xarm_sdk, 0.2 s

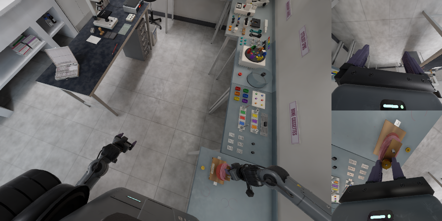R 257 -386 183, 0 1 -100, -60 80 1, 29. L 230 291 183, 44 5 -90, 19 97 15, 94. Base. Camera 213 18 983, 34 11 -93, 32 -95 0
right.set_servo_cartesian([257.4, -385.6, 182.6, 179.6, 0.1, -143.2])
right.set_gripper_position(264)
left.set_servo_cartesian([230.2, 291.4, 183.4, 170.8, 24.7, 165.3])
left.set_gripper_position(850)
base.move(0.0, 0.0, 0.0)

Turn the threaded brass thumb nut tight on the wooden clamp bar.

right.set_servo_cartesian([257.4, -385.9, 182.8, 179.9, 0.6, -115.3])
left.set_servo_cartesian([230.3, 291.2, 183.4, 170.8, 24.7, 165.3])
base.move(-0.1, 0.0, 0.0)
